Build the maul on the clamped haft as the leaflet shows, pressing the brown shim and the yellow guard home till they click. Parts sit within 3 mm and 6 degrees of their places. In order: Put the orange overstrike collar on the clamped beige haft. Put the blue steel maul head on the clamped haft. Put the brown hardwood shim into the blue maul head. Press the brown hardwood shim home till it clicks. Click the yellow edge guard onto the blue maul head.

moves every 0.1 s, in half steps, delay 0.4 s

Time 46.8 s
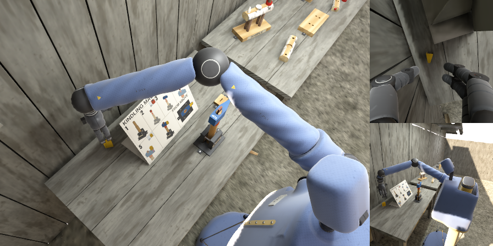C562 R422785385501600499553499415056t500460677i515538678m485538678e530669388

R501504498e495518502
R501496498
hold
hold
hold
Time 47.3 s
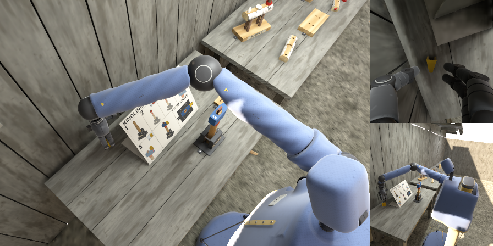C562 R422800386500600500553500415056t500460677i515538678m485538678e529678392

R500498500
R502498501
hold
hold
hold
R498514495t500506500i500494500m500495500
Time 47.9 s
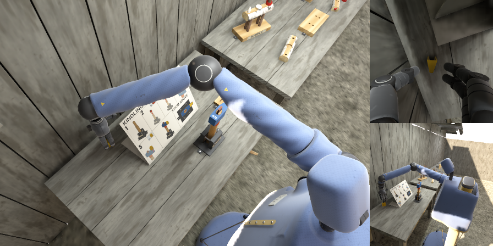C562 R422800387500600500553500415056t500460677i515538678m485538678e529679392

R497532494
R497544494t500506500i500494500m500495500
R500544496t500506500i500494500m500495500
R502540496t500506500i500494500m500495500
R501530498t500506500i500494500m500495500
R502516496t500506500i500494500m500495500
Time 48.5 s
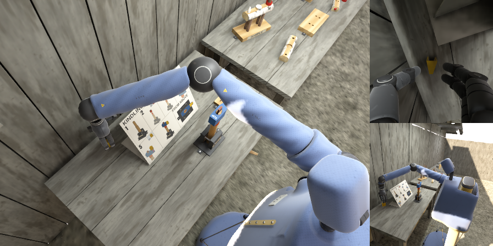C562 R421804386500600500553500415048t500464677i515534678m485535678e528681392

Rt500506500i500494500m500495500
Rt500506500i500494500m500495500
Rt500506500i500494500m500495500
Rt500506500i500494500m500495500
Rt500506500i500494500m500495500
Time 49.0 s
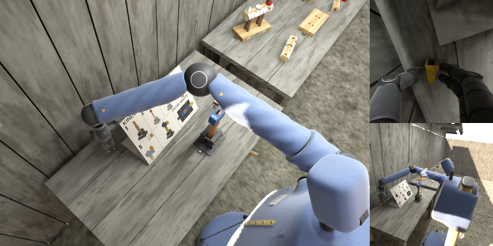C562 R421814386500600500553500415031t500473677i515526678m485528678e526688392

Rt500500499i500499499m500495500
Rm500499500
Rt500518493i500486495m500489496
Rt500533484i500474490m500479491
Rt500542475i500465483m500470485
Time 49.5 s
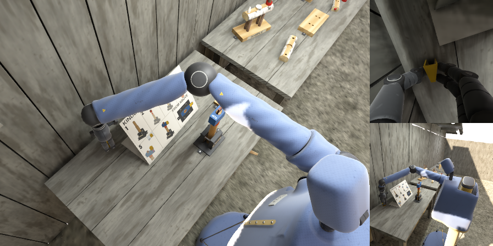C562 R421813386500600500553500415017t500481678i515520679m485520678e527687393

Rt500539476i500464482
hold
hold
R501476498
R500452500500502500500
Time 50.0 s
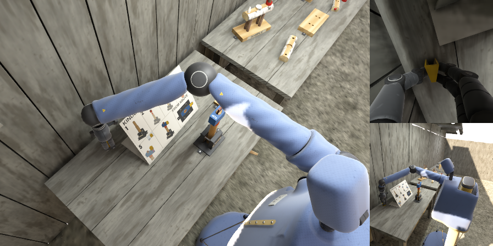C562 R421813386500600500553500415012t500484676i515519679m485518677e527687393

R502422505500508500500
R504404509500514500500e510454494
R508394515500520500500e515446494
R509394521500524500500
R513394526500530500500
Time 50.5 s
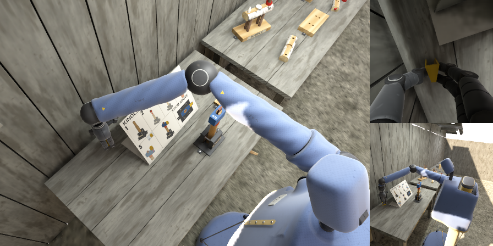C562 R421809386500600500552500415011t500485676i515519679m485518677e527684393

R517396527500536500500
R521396528500538500500e520456502
R529398527501538498500e524440493
R536400526500540500500t500537477m500470485e531434497
R545404527500542500500e542434502
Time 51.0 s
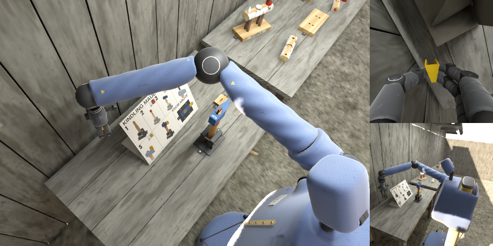C562 R423782391499600500534501406011t500485676i515519679m485518677e534669394

R559414525498544499500e549444515
R570420522500546500500e560442524
R580432516500546500500e571444529
R586440513498548499500e578444529
R595448510498548499500e583448532
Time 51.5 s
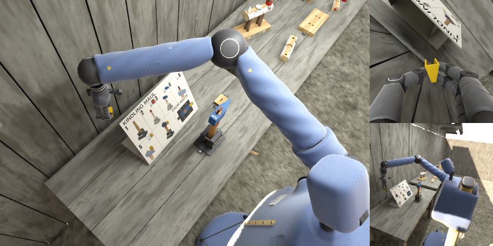C562 R432755399498600501497501400011t500485676i515519679m485517677e545651396

R598456508498548499500e586464542
R601464507498548499500e588468539
R603468508498550499500e592466532
R604468506500552500500e593474535
R603468508498554499500t500537478i500463481e591476529
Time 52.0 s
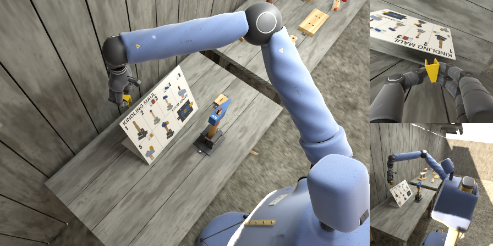C562 R454737405498600502454500411011t500485676i515519679m485517677e568634405

R602468510498558499500e593472521
R601468512498562499500e593484526
R602472513497562501500e597494530
R605478516497562501500e601484516
R605486512498558499500e598488512
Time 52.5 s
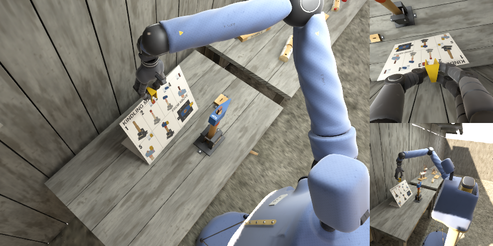C562 R482729408497600502418499443011t500485676i515519679m485517677e595625415

R605492505498554499500e598504521
R606502503498550499500e598518528
R606508501497546501500e600524529
R607512499498544499500
R607514497498542499500
